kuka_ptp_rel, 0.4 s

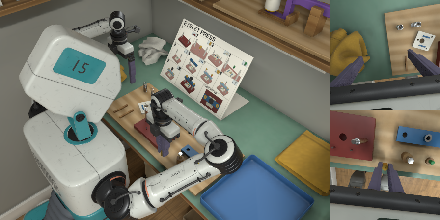R joints 122 28 -100 118 -63 82 -94, 334 -74 57, 0 0 -100, 0 -100 0, 16. L joints 116 58 -92 91 105 -109 36, 455 342 125, 0 0 -100, 0 -100 0, 128. Torso joints 228. Base. Camera -177 -689 1031, 47 55 -69, 76 -65 -1

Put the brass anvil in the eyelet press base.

R: PTP_REL {A1 1.79, A2 -10.44, A3 4.73, A4 -16.78, A5 4.98, A6 6.95, A7 -3.68}
R: GRIP(0.0)
